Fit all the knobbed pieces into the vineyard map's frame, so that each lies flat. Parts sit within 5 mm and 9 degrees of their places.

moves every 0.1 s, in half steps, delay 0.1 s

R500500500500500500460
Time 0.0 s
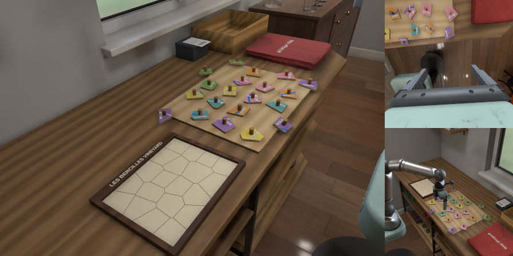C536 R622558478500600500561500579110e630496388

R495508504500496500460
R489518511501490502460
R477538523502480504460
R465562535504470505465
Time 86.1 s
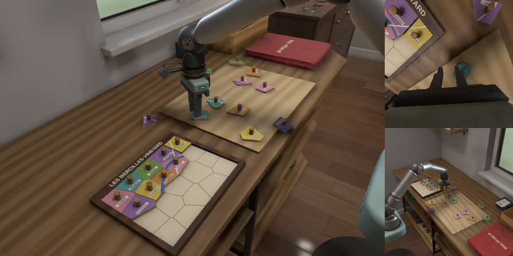C536 R495625443499600500463500593028e571528411

R517508549
R509510527502498499500
R502510510
R498508501
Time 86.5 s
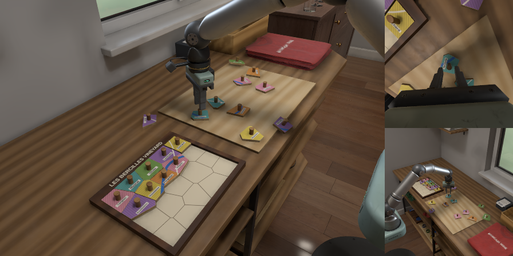C536 R497626450500600500462500592028e572530414

R500504500
hold
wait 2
R500508500
R500518500499502498500
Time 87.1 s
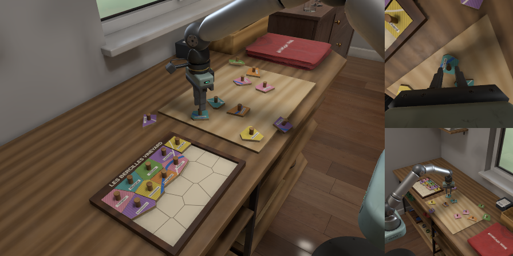C536 R497627450500600500462500592028e571530414

R502524499
R500522500500500500500
R500516500
R500510500
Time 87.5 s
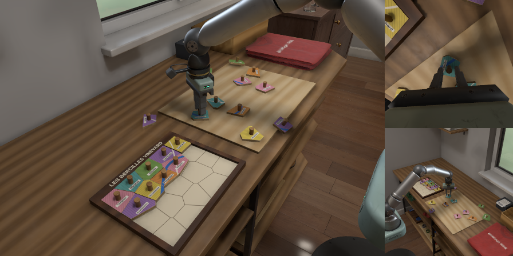C536 R497631450500600500462500593028e570532415

hold
hold
R500500500500500500472
hold
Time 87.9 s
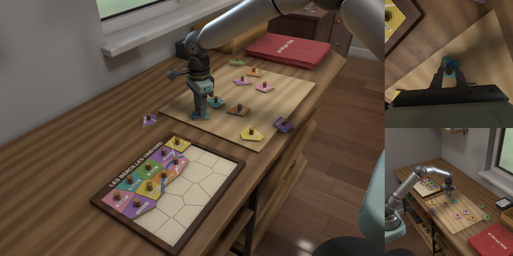C536 R497633450500600500462500593028e570532415

R500502500
hold
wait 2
R500486500
R499472498500496500500
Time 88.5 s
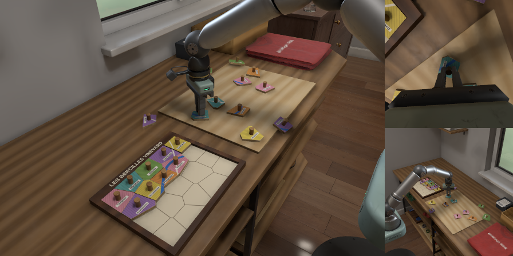C536 R498633450500600500462500593013e570533415

R499456492500484500500
R497452482500472500500
R494462455500462500500
R489480424500454500500
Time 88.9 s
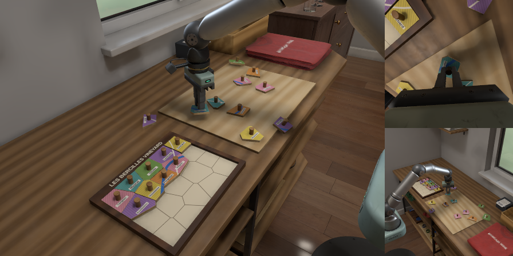C536 R497624448500600500452500588013e572529414

R487492399500452500500
R486498386500452500500
R484500381500452500500
R485502383500452500500
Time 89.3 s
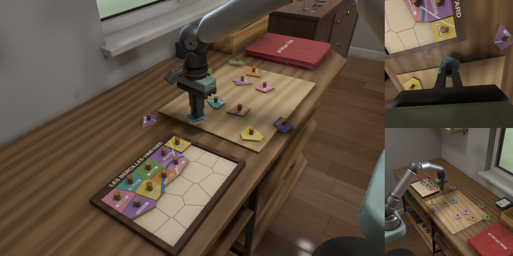C536 R495622428500600500424500565013e573524407

R488506401500452500500
R489512424497456499500
R494522455497470499500
R498530481500482500500
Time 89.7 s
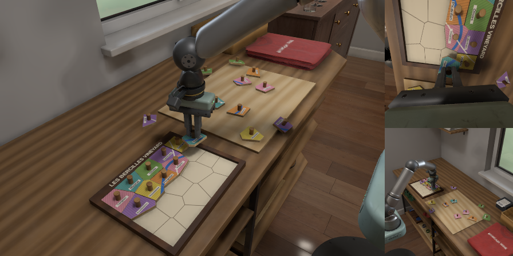C536 R492623406500600500406500534013e572523400

R500528496
R500522500500498500500
R498512501
hold
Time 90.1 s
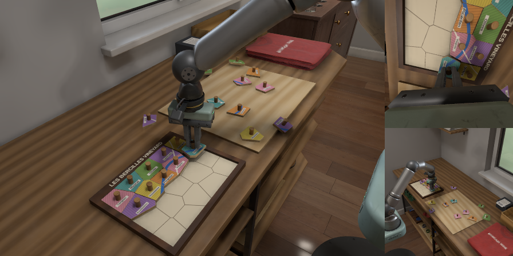C536 R491629403500600500403500526013e569525401

hold
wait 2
R501500502
R501504502
R501508502
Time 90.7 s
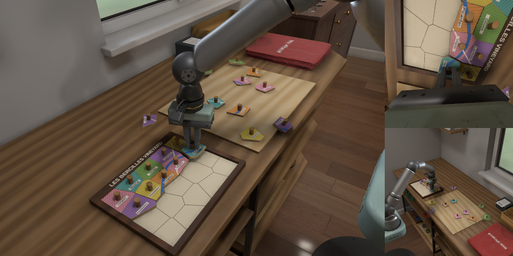C536 R491629403500600500403500526013e569525401

R501512502
R499512503
R498512505
R497508503
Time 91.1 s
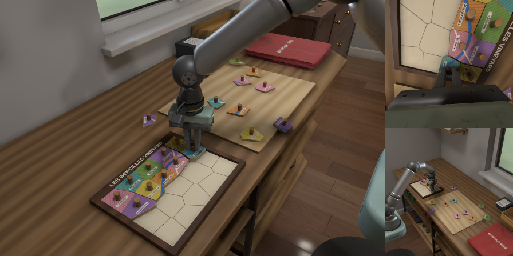C536 R491632404500600500403500526013e568526401

R499504503
R500502500
hold
hold
R500502500498500501515
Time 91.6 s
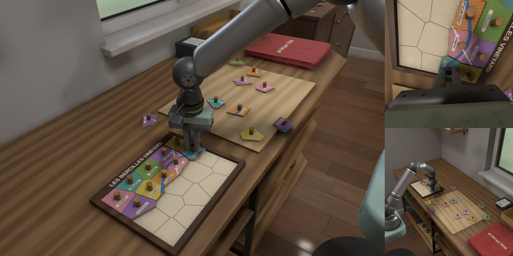C536 R491633404500600500403500526013e568527402

hold
R500500500
hold
R500492500
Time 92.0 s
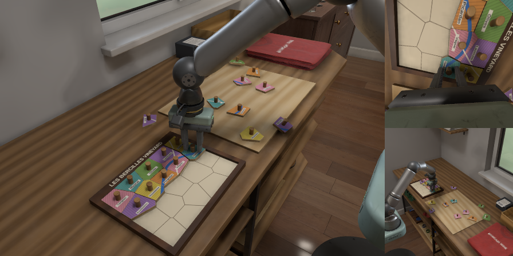C536 R491633404500600499403500526028e568527402

R500480500
R503468503
R509462511502502499500
R521468528
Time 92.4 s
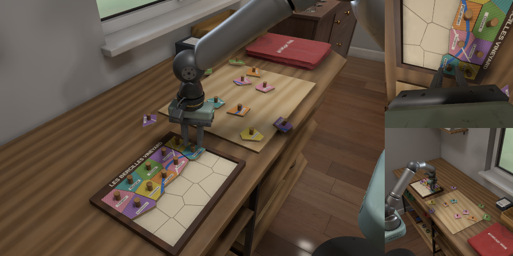C536 R492628405500600499403500526028e570525402

R538484549500502500500
R556496570
R563500582
R568500588500502500500
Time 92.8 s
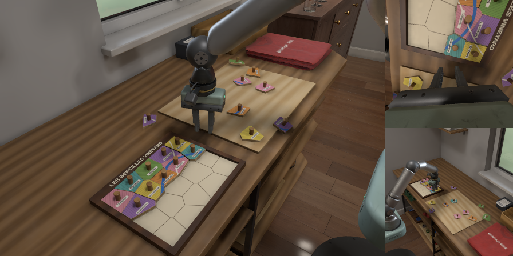C536 R501625417500600500404500527028e577520405

R571500589
R571498589
R571500589500502500500
R567500586
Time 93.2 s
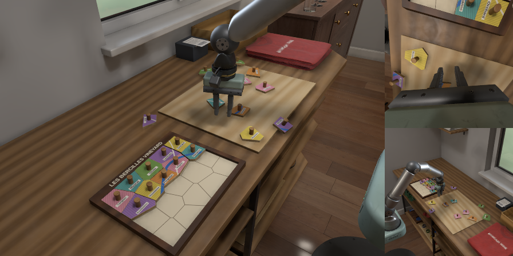C536 R517625437500600500404500528028e587516412

R565500581
R552504565501502497500
R534508544
R517510523
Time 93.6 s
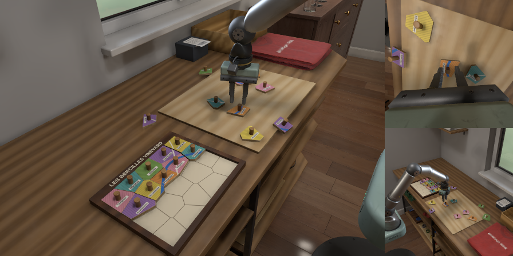C536 R529625453500600500405500530028e595515418

R508510509
R501508502e495500498
Re494498496
hold
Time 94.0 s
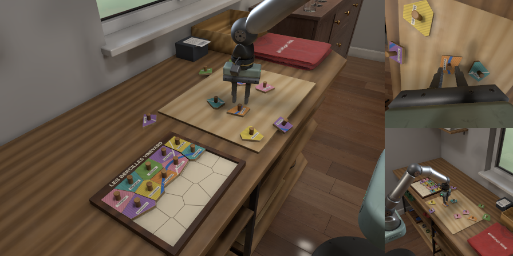C536 R531627455500600500405500530028e595516419

hold
hold
R499510498
R499518498
R500522500
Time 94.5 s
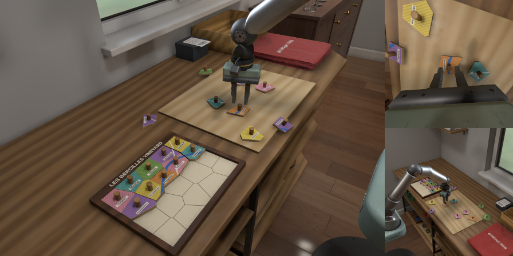C536 R531628455500600500405500530028e594516419

R500522500
R500518500
R500510500
R500504500
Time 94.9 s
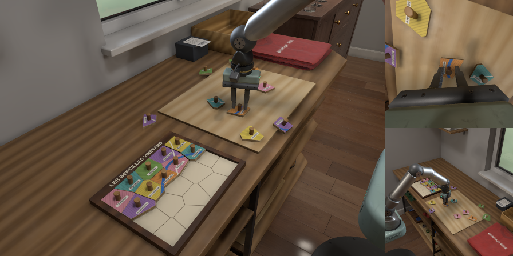C536 R531632455501600500405500530028e593518420

hold
R499500498500502500472
hold
R500500500
